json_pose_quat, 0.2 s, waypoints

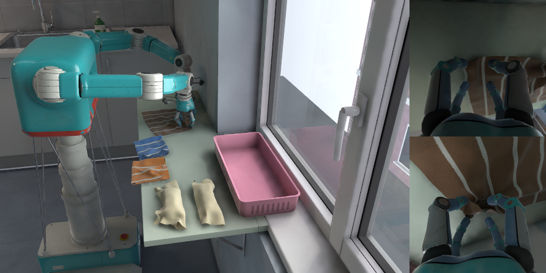R 508 43 30, 3 16 -99, 85 52 11, 48, tips 0 -31 123, 31 0 123, 0 30 123, -30 0 123. L 525 247 29, 0 -15 -99, 72 -68 10, 51, tips 0 32 123, 32 0 124, 0 -33 123, -33 0 123. Base. Camera 376 -1494 768, 12 88 -47, 99 -14 -1
{"right": {"position": [0.508, 0.043, 0.030], "rotation": [0.028, -0.483, -0.871, -0.077], "gripper": 0.048, "thumb": [0.000, -0.031, 0.123], "index": [0.031, 0.000, 0.123], "middle": [0.000, 0.030, 0.123], "ring": [-0.030, 0.000, 0.123]}, "left": {"position": [0.525, 0.247, 0.029], "rotation": [0.068, 0.917, 0.393, -0.031], "gripper": 0.051, "thumb": [0.000, 0.032, 0.123], "index": [0.032, 0.000, 0.124], "middle": [0.000, -0.033, 0.123], "ring": [-0.033, 0.000, 0.123]}, "base": [0.000, 0.000, 0.000]}

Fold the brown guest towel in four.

{"right": {"position": [0.510, 0.042, 0.032], "gripper": 0.021, "thumb": [0.000, -0.021, 0.120], "index": [0.016, 0.000, 0.118], "middle": [0.000, 0.015, 0.118], "ring": [-0.015, 0.000, 0.118]}, "left": {"position": [0.527, 0.248, 0.031], "gripper": 0.050, "thumb": [0.000, 0.032, 0.124], "ring": [-0.032, 0.000, 0.123]}}
